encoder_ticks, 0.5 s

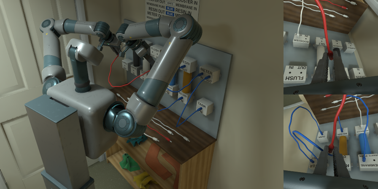R joints 144 17 -101 119 -71 99 -49, 474 -101 487, 50 -40 -77, 63 78 1, 14. L joints 133 48 -100 127 -94 90 -92, 567 247 455, 62 12 -77, -19 98 0, 14. Torso joints 708. Base. Camera -527 -753 1042, 68 52 -52, 59 -80 -2
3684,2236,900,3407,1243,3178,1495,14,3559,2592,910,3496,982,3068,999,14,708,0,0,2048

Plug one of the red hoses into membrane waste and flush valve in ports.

3613,2320,911,3389,1084,3109,1245,0,3473,2480,942,3354,958,2923,804,0,708,0,0,2048
